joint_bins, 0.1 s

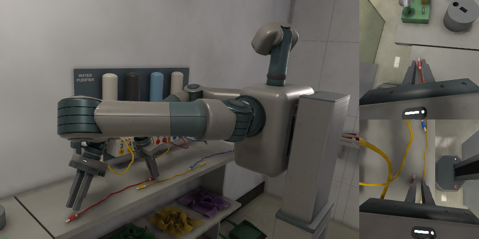R joints 89 -18 -107 74 -83 95 9, 482 153 41, -5 -37 -93, -99 13 0, 16. L joints 103 68 -125 115 -110 94 -26, 465 548 53, -12 48 -87, 97 24 0, 21. Torso joints 726. Camera -341 969 590, 63 -74 -25, -75 -66 6

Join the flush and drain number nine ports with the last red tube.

128 128 128 126 128 128 126 52 128 128 128 128 128 128 128 43 128
